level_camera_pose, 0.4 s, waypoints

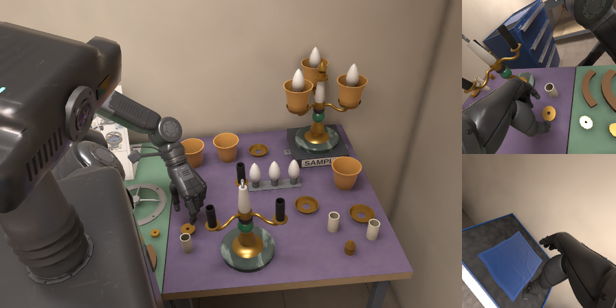R 306 300 -105, 0 100 0, 93 0 37, 96, tips 15 -12 123, 21 106 124, 4 106 125, -13 107 122, -28 104 102. L -182 742 687, -13 98 -12, -66 0 75, 34, tips 15 -13 124, 15 -81 126, 7 -43 74, -10 -41 67, -22 -39 60. Base. Camera 811, -5 62 78, 100 8 0
R577575224500600500593500537096t500500500i500500500m500500500r500500500l500500500 L455685422487598488434500575034t500500500i500500500m500500500r500500500l500500500 B500500500

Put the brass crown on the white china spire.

L454698421487598488434500575034t500499500r500500499
